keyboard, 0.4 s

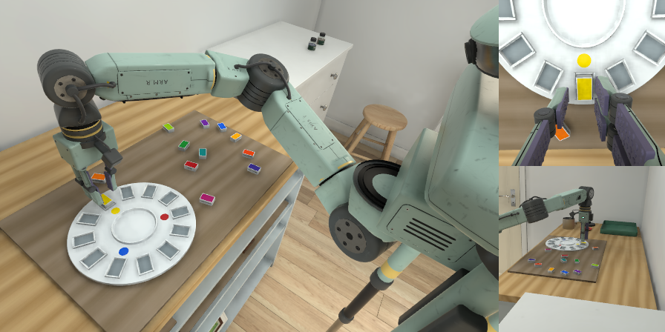R -254 477 414, 0 100 0, -57 0 -82, 30. Base. Camera 543, 8 67 74, 99 -12 0

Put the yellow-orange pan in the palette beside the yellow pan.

> d55 r17 w58 e19
